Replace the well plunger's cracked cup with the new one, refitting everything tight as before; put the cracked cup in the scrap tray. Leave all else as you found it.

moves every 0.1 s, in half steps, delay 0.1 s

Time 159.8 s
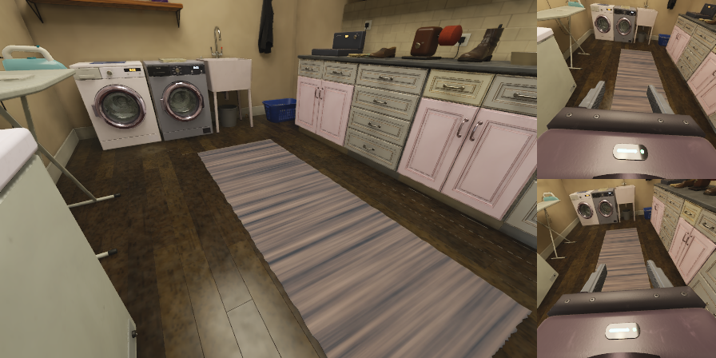C531 R745494312456531585589500546072e822496195 L641494258456531584589500546076e672490123

B555500500
B557500500
B558500500
B558499500
B559499500
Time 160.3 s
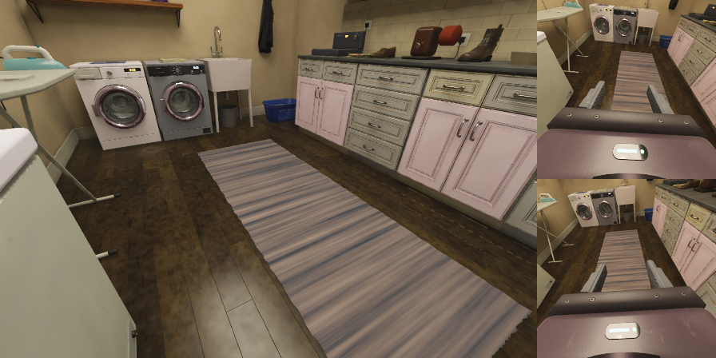C531 R729494343456531584589500546072e804496229 L625494288456531584589500546076e654490157

B560500501
B561500500
B562500500
B563500500
B563500501
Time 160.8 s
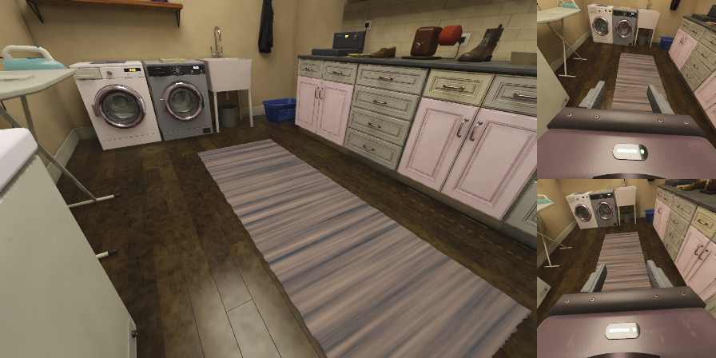C531 R713494373456531584589500546072e788496259 L609494318456531584588500547076e638490187

B563499500
B564499500
B564500500
B564500501
B564500501
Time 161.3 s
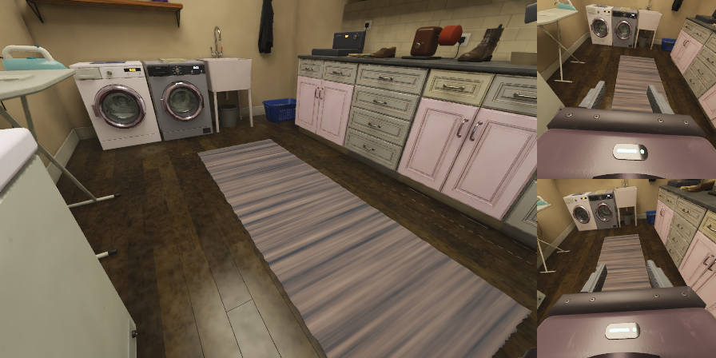C531 R696494405456531584589500546072e771496291 L592494350456531584588500547076e622490219

B564500500
B564500500
B563499500
B566499501
B566500500
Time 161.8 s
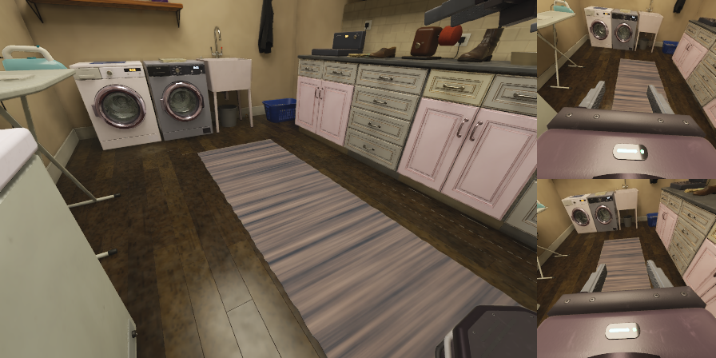C531 R683491429456529585589500546072e758497316 L579491374455530584588500547076e609491244

B563500500
B562500500
B560500500
B557500500
B556499500
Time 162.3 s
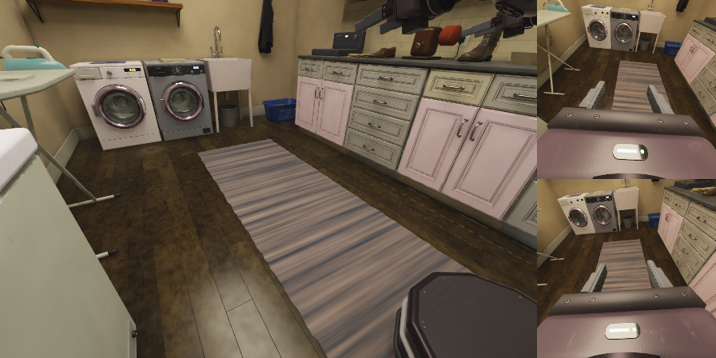C531 R663493467456531584589500546072e737498357 L559493412455531584588500547076e588492284

B556499501
B556500501
B556500500
B556500501
B558500500
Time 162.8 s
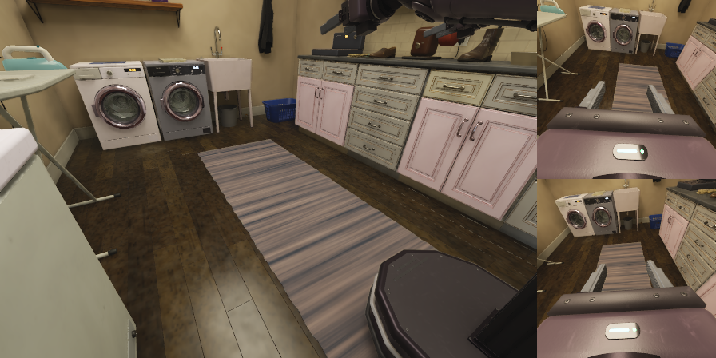C531 R647494497456532584588500547072e723497382 L543494442456532584588500547076e574491310

B552500500
B548500500
B545500500
B544499500
B543499500
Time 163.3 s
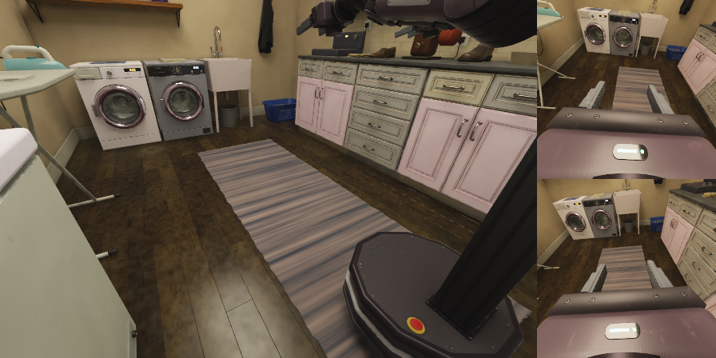C531 R636493517456531584588500547072e713496400 L532493462455531584588500547076e564490328

B542500500
B540500500
B538500500
B536500500
B534500500
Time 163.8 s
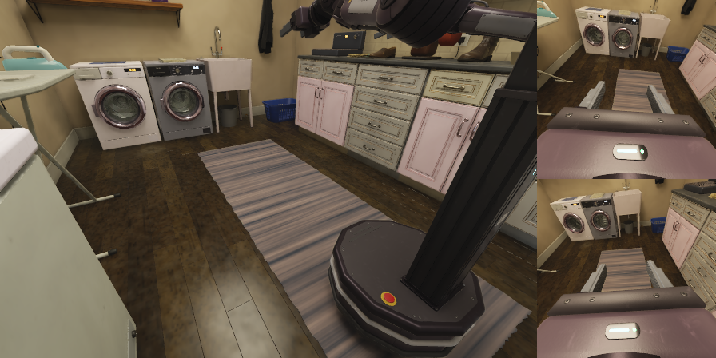C531 R625493538456531584588500547072e703496421 L521493483455531584588500547076e553490348

B532500501
B530500501
B528500500
B525500500
B522500500
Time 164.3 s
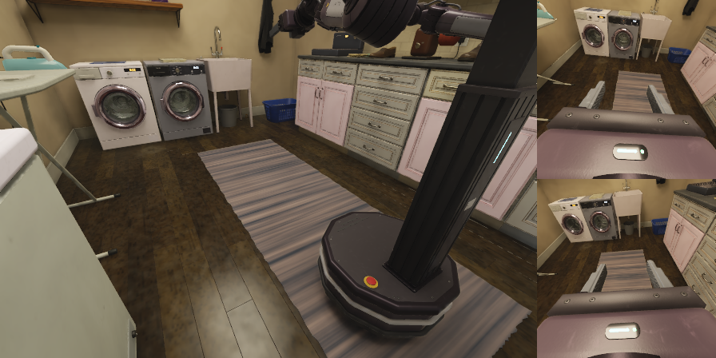C531 R616493555456531584588500547072e693496439 L512493500455531584588500547076e544490366

B520500500
B518500500
B515500500
B513499500
B511499500
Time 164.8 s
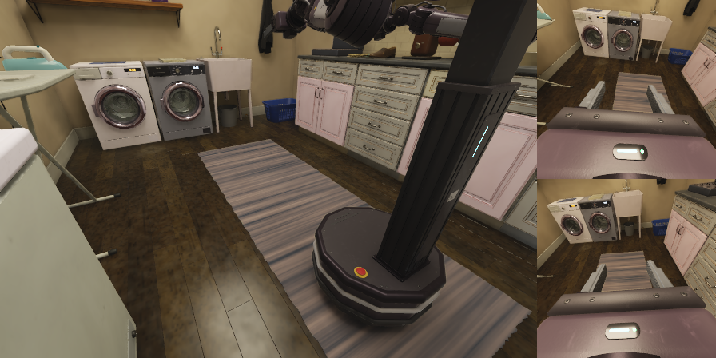C531 R611493564456531584588500547072e689496447 L507493509455531584588500547076e539490375

B508500500
B505501500
hold
B501500500
B503499500
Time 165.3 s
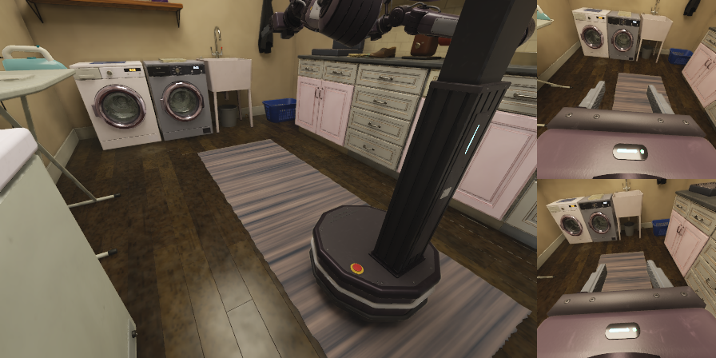C531 R609493567456531584588500547072e687496450 L506493512455531584588500547076e538490377

B506499499
B509499499
B512499499
B515499499
B518499498
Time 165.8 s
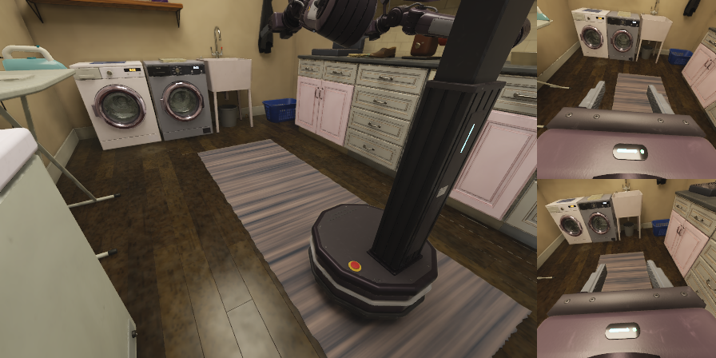C531 R609493570456531584589500547072e686496453 L505493515455531584588500547076e537490381

B521498498
B524498498
B526498498
B529497498
B532497497
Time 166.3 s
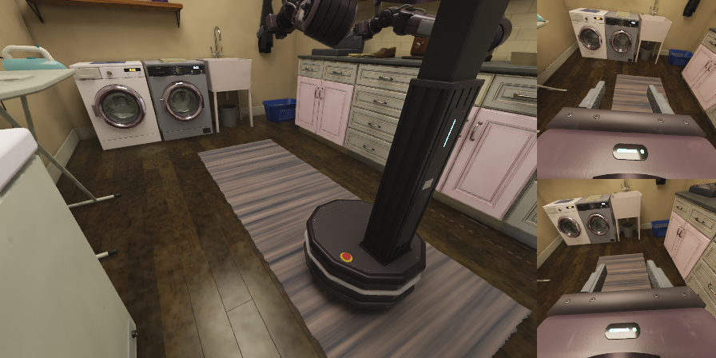C531 R604493583456531585589500546072e680496467 L500493529456531584589500546076e530490396

B535497497
B537497497
B539497497
B541496496
B544496496
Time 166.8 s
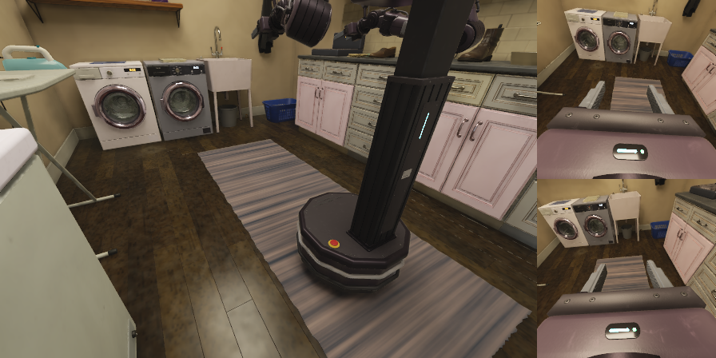C531 R599493600457531585589500545072e674496482 L494493547457531585589500545076e523490412

B546496496
B548496496
B550495495
B552495495
B554495495
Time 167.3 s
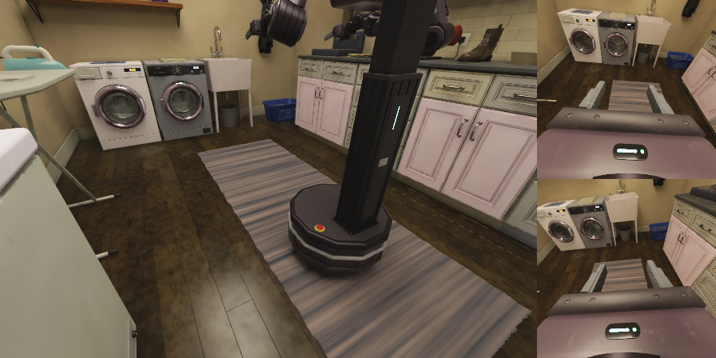C531 R591493625459531586590500543072e664496505 L485493573458531585590500544076e513490438

B555495495
B557495495
B558495495
B559495495
B560495495
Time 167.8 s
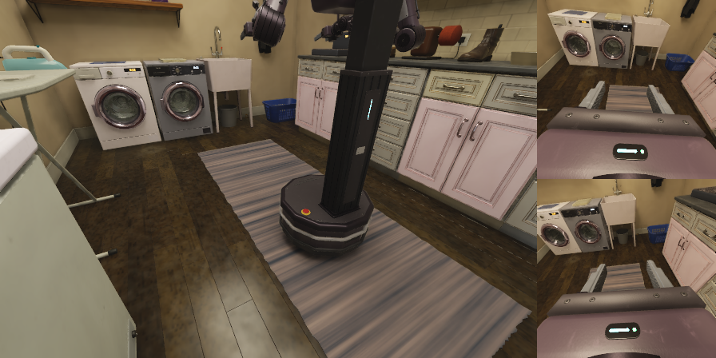C531 R583493654460531587591500542072e654496533 L476493605460531586591500542076e501490469

B561495495
B562494494
B562494494
B563494495
B563495495
